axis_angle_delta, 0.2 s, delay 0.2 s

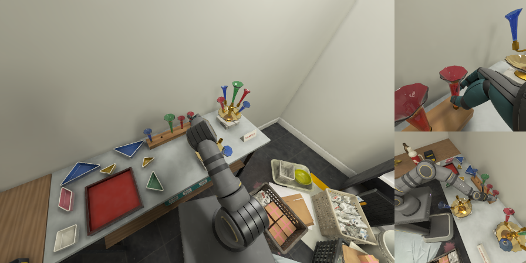R 720 57 83, 47 53 -70, 74 -67 0, 6, tips 13 27 104, 13 53 105, 6 38 53. Camera 39 181 769, 63 -16 -76, -21 -98 3

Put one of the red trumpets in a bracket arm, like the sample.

position: -1.4 -0.9 5.4; rotation: 0.99 -0.11 -0.07 0.5; gripper: 0.0; thumb: 0.1 0.8 -0.2; index: 0.2 -0.8 -0.2; middle: 0.0 0.0 0.0
